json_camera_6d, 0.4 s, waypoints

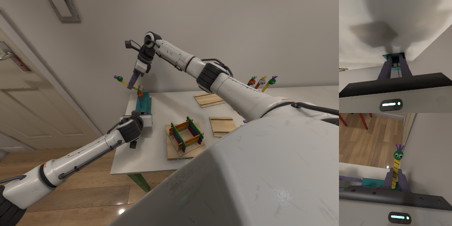R -218 -154 631, -58 58 58, -7 -74 67, 17. L -148 6 624, -6 -20 98, -100 6 -5, 26. Base. Head -35 48. Camera 487, 0 -67 -74
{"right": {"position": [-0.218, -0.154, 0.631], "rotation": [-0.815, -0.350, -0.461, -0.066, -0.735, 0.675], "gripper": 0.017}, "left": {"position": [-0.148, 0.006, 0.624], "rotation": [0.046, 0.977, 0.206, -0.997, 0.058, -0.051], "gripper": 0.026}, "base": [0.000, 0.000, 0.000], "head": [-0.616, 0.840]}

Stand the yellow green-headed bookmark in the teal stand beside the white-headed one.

{"right": {"position": [-0.222, -0.145, 0.640], "rotation": [-0.811, -0.354, -0.466, -0.065, -0.737, 0.673], "gripper": 0.000}, "left": {"position": [-0.150, 0.016, 0.631], "rotation": [0.053, 0.984, 0.171, -0.996, 0.064, -0.061], "gripper": 0.026}, "base": [0.000, 0.000, -0.001], "head": [-0.610, 0.839]}
